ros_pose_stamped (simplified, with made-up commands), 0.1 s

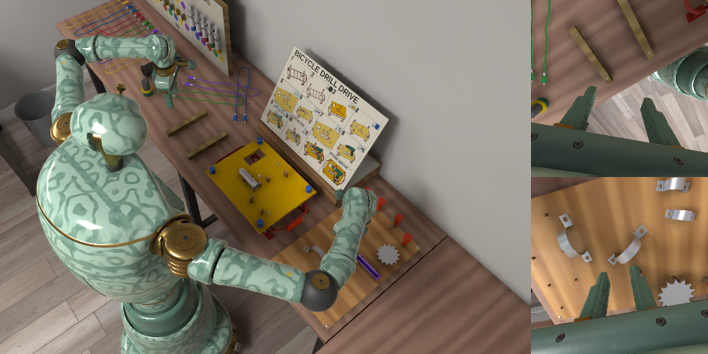R 479 -425 104, -1 0 -100, 99 -10 -1, 28. L 405 302 227, 0 -1 -100, -78 -63 0, 60. Base. Camera -129 -698 1349, 39 40 -83, 72 -70 0
right_pose: {position: {x: 0.4793, y: -0.4246, z: 0.1044}, orientation: {x: -0.742, y: -0.670, z: 0.001, w: 0.003}}
right_gripper: {position: 0.0281}
left_pose: {position: {x: 0.4052, y: 0.3018, z: 0.2266}, orientation: {x: 0.903, y: -0.430, z: 0.001, w: 0.002}}
left_gripper: {position: 0.0603}
base: {forward: 0.0000, left: 0.0000, turn_left: 0.000}

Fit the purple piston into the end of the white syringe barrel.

right_pose: {position: {x: 0.4863, y: -0.4750, z: 0.0965}, orientation: {x: -0.744, y: -0.668, z: 0.002, w: -0.002}}
left_pose: {position: {x: 0.4053, y: 0.3018, z: 0.2265}, orientation: {x: 0.903, y: -0.430, z: 0.001, w: 0.002}}
base: {forward: 0.0000, left: -0.0001, turn_left: 0.000}
